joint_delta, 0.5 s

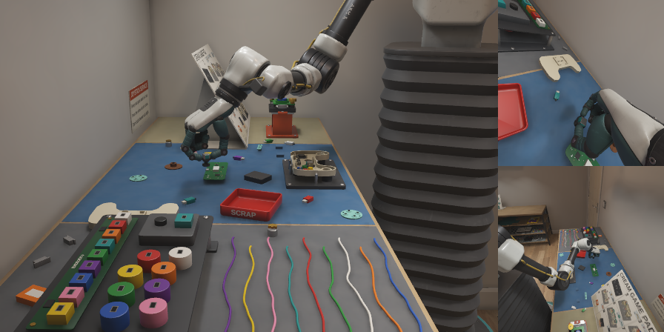R joints 11 26 85 -2 -71 48, 477 -474 64, 0 -1 -100, 68 -73 1, 9, tips 18 29 107, 18 62 108, 7 44 68, -10 41 61, -21 40 55. Torso joints 438. Base. Camera 1354 -30 372, -89 -35 -31, -36 93 0

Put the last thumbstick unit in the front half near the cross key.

R338630665784621223497t500501499i501496498m500500500r500500500l501499501 B500500500
